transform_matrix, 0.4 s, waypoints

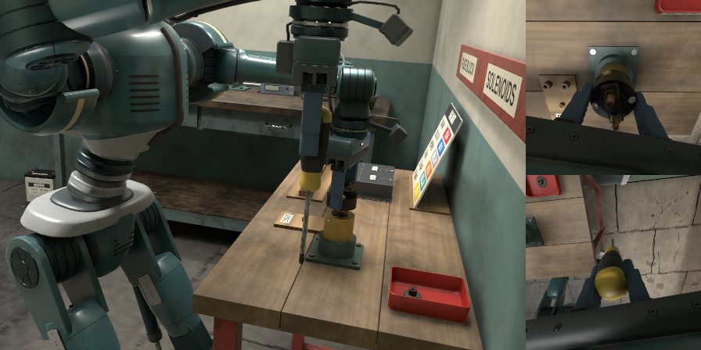R 500 -215 292, 0 1 -100, 33 -94 -1, 29. L 457 100 118, 0 1 -100, -3 -100 -1, 55. Base. Camera 705 -766 428, -41 86 -30, 89 45 6
right matrix: 0.943 0.332 -0.004 0.500 0.332 -0.943 0.010 -0.215 0.000 -0.011 -1.000 0.292; gripper: 0.029
left matrix: 1.000 -0.028 -0.004 0.457 -0.027 -1.000 0.007 0.100 -0.005 -0.007 -1.000 0.118; gripper: 0.055
base: 0.000 0.000 0.000

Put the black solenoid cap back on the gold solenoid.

right matrix: 0.945 0.328 -0.004 0.500 0.328 -0.945 0.010 -0.215 -0.001 -0.011 -1.000 0.293; gripper: 0.000
left matrix: 1.000 -0.027 -0.004 0.456 -0.027 -1.000 0.007 0.100 -0.004 -0.007 -1.000 0.108; gripper: 0.045
base: 0.001 -0.001 -0.001
